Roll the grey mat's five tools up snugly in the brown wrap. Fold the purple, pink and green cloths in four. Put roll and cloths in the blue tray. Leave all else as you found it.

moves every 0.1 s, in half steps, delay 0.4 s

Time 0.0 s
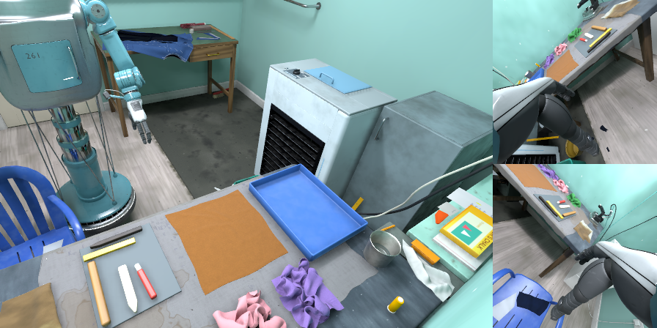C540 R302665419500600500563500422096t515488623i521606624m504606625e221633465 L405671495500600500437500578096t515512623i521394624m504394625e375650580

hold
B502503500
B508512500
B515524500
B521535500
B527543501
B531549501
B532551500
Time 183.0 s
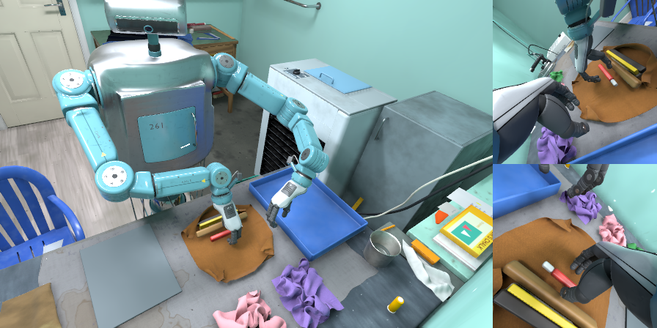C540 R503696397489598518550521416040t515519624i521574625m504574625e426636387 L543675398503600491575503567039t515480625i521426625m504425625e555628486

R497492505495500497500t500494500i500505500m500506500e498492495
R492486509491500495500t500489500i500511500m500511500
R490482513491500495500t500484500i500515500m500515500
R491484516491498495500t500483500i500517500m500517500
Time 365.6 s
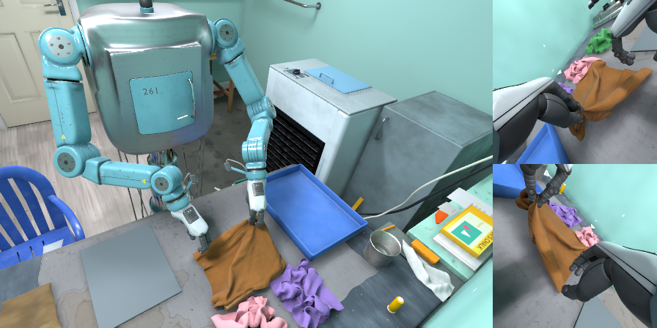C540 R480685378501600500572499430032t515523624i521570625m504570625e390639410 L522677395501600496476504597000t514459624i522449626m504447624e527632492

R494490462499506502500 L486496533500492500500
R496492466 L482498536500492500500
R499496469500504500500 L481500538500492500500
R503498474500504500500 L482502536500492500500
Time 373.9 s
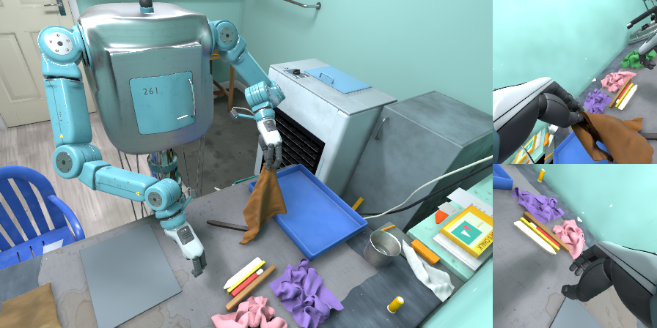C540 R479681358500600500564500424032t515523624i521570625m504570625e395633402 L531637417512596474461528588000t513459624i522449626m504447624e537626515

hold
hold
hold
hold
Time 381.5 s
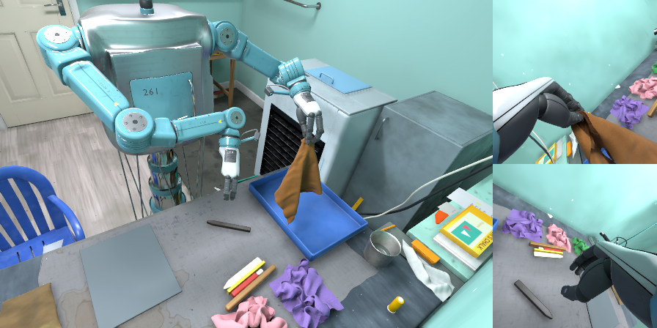C540 R502657406500599489498489401036t515522624i521572625m504572625e437608406 L557614422517591463463541583000t513459624i522449626m504447624e548609527

R502544501e507532483 L500546500e502546501
R500540500e510526478 L500542500e503542499
R500544500e510526478 L500542500e503542499
R500544500e510526478 L500544500e503544499
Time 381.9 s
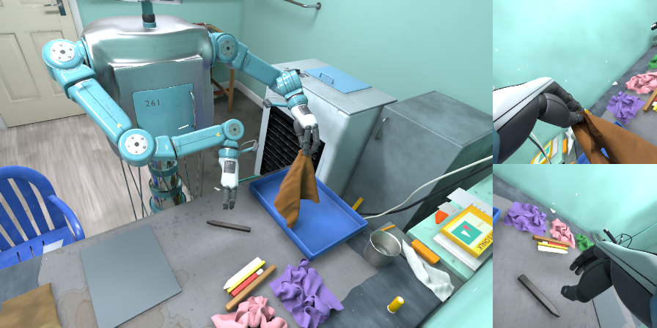C540 R502669406499599490498490401036t515522624i521572625m504572625e435625408 L557625422517591463463541583000t513459624i522449626m504447624e548619527

R500544500e512526479 L500544500e503544499
R500540500e511528481 L500540500e503542499
R500538500e511526481 L500536500e505540498
R500528500e511526481 L499530502e506538497
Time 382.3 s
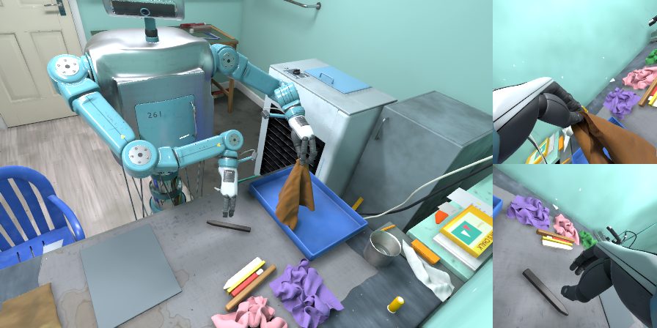C540 R502678406500599489498489401036t515522624i521572625m504572625e437631405 L557635422517591463463541583000t513459624i522449626m504447624e549628527

R500516500e508516486 Le505526498
R500504500
hold
hold
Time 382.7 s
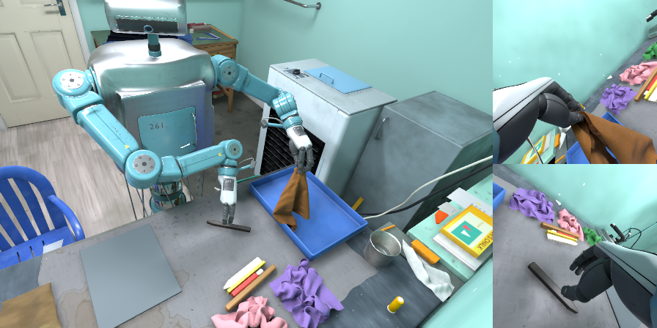C540 R502687406500599489498489401036t515522624i521572625m504572625e440637401 L557644422517591463463541583000t513459624i522449626m504447624e549637527

hold
hold
hold
R500500500
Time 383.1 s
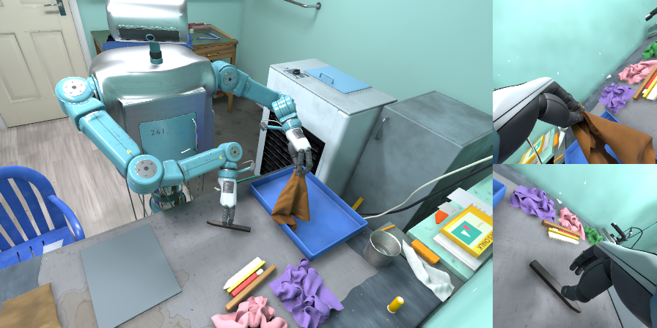C540 R502688406500599489498489401036t515522624i521572625m504572625e441639399 L557645422517591463463541583000t513459624i522449626m504447624e550640527

hold
hold
hold
hold
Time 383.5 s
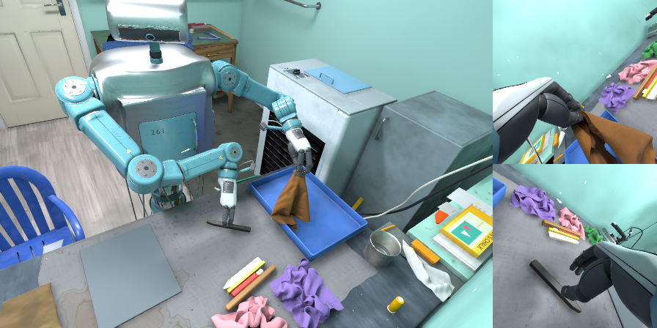C540 R502689406500599489498489401036t515522624i521572625m504572625e441639399 L557645422517591463463541583000t513459624i522449626m504447624e550640527

hold
hold
hold
hold
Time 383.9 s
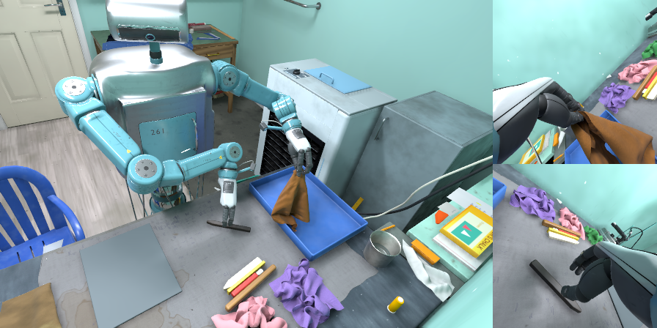C540 R502689406500599490498490401036t515522624i521572625m504572625e441639399 L557645422517591463463541583000t513459624i522449626m504447624e550640527

hold
R502512501503502499500
R503524504503504499500
R503530504504504500500
R503530504504504500500
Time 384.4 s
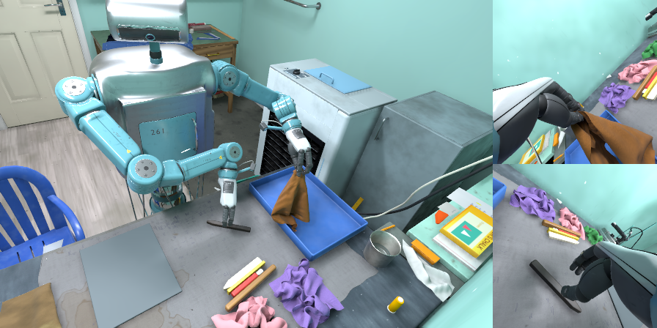C540 R502689406500599490498489401036t515522624i521572625m504572625e441639399 L557645422517591463463541583000t513459624i522449626m504447624e550640527

R502524501505504498500
R500520500
R501518498503502499500
R500516500503502499500
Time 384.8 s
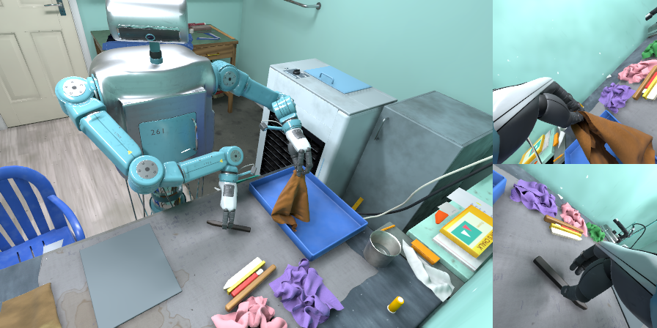C540 R503694407499600492496492400036t515522624i521572625m504572625e441641400 L557645422517591463463541583000t513459624i522449626m504447624e550640527

R500516500504502500500
R500516500
R500510500
hold
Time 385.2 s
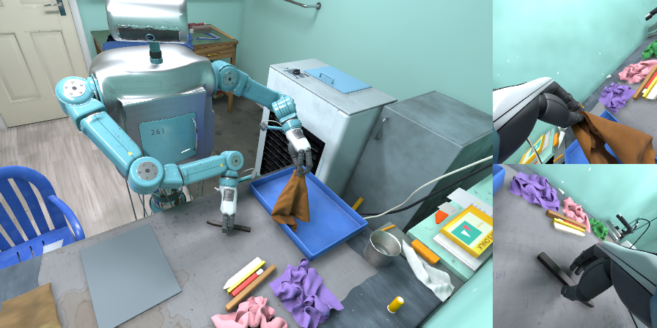C540 R503698407500600495494495400036t515522624i521572625m504572625e440643402 L557645422517591463463541583000t513459624i522449626m504447624e550640527

hold
Rt500504500i500495500m500495500
R500504500500500500500
Ri500495500m500495500
Rt501504500i500496500m500496500
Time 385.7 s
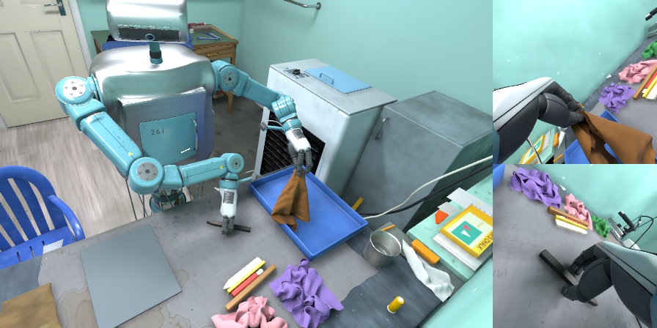C540 R503700407500600496493496400035t515522624i521572625m504572625e440644402 L557645422517591463463541583000t513459624i522449626m504447624e550640527

Rt501504500i500497500m500497500
Rt501505500
Rt501501500
Rt501507499i500496499m500498499
